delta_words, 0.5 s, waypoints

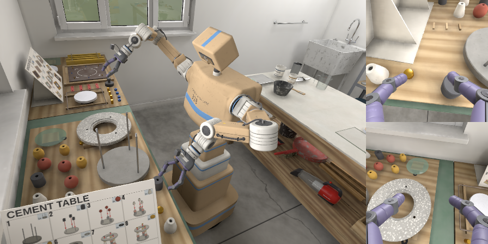R -387 527 1156, -64 64 -42, -55 0 84, 70, tips 0 -44 146, 0 43 146. L -9 737 596, -65 64 -41, -53 0 85, 64, tips 0 41 146, 0 -40 146. Base. Camera 1634, 5 59 81, 100 -8 0

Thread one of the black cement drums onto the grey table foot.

R right 0 tipaway 0 close 1t500500500i500500500 L left 16 up 15 away 31 tipaway 1 cw 13 tipright 1t500500500i500500500
